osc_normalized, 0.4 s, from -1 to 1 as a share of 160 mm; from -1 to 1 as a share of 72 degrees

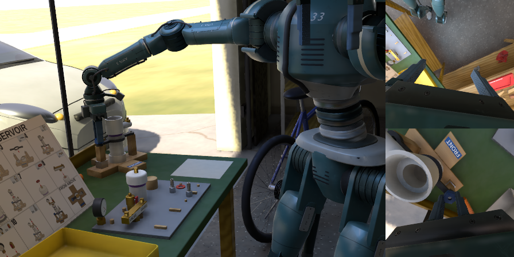R 467 -601 129, 0 0 -100, 9 100 0, 26. L 300 292 482, 0 0 -100, 0 100 0, 110. Base. Camera 932 961 579, -45 -85 -26, -88 48 -6

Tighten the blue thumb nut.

[0.005, 0.001, 0.000, 0.002, -0.006, -0.003, 0.28, 0.000, 0.000, 0.000, 0.000, 0.000, 0.000, -1.00, 0.000, 0.000, 0.000]
